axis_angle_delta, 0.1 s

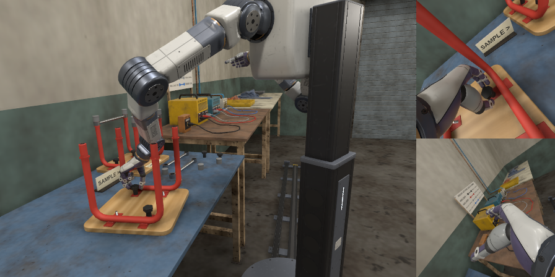R 570 -231 1260, 85 46 -25, 49 -86 11, 96, tips 15 -12 123, 21 106 124, 4 106 125, -13 107 122, -28 104 102. L 435 452 778, 1 0 -100, -82 -57 0, 36, tips 15 -21 124, 24 -71 125, 6 -72 125, -9 -41 57, -22 -40 52. Base. Camera -479 818 1201, 75 -62 -25, -65 -76 -4

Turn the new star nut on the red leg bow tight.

right position: 0.0 0.0 0.0
left position: 0.1 0.1 -0.1; rotation: 0.01 0.01 1.00 29.7; gripper: 3.8; thumb: 0.0 0.1 0.0; index: 0.0 -0.1 0.1; middle: 0.0 -0.1 0.0; ring: -0.1 0.0 0.5; little: 0.0 0.0 0.2
base: 0.0 0.0 0.0
